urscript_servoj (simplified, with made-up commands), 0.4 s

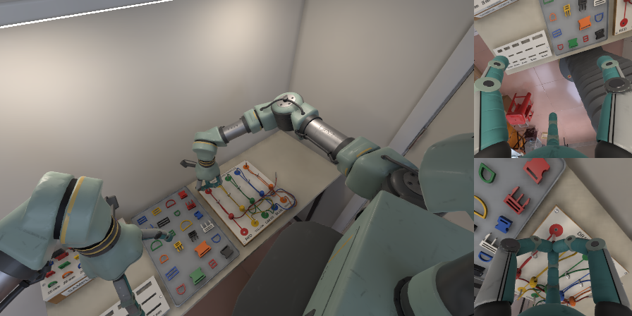R joints 87 30 -110 81 -112 77 -57, 573 -182 823, 6 3 -100, -3 -100 -3, 0, tips 0 -9 133, 8 4 131, -5 3 133. L joints 110 42 -93 120 -108 112 -48, 405 172 1070, 0 0 -100, 0 -100 0, 142, tips 0 82 147, 71 -41 147, -71 -41 147. Torso joints 365. Base. Camera 159 149 1537, 43 -54 -73, -78 -62 -1
right: servoj([1.5241, 0.5191, -1.9220, 1.4150, -1.9595, 1.3355, -1.0029])
right: rq_move(255)
right: set_thumb([0.000, -0.009, 0.133])
right: set_index([0.008, 0.004, 0.131])
right: set_middle([-0.005, 0.003, 0.133])
left: servoj([1.9275, 0.7282, -1.6175, 2.0946, -1.8873, 1.9576, -0.8448])
left: rq_move(0)
left: set_thumb([0.000, 0.082, 0.147])
left: set_index([0.071, -0.041, 0.147])
left: set_middle([-0.071, -0.041, 0.147])
set_torso([0.365])
set_base([0.000, 0.000, 0.0000])

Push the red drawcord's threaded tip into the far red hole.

right: servoj([1.5126, 0.4749, -1.9200, 1.3196, -1.9349, 1.3443, -1.0526])
right: set_thumb([0.000, -0.006, 0.131])
right: set_index([0.005, 0.003, 0.129])
right: set_middle([0.000, 0.000, 0.129])
set_base([0.000, 0.000, 0.0001])
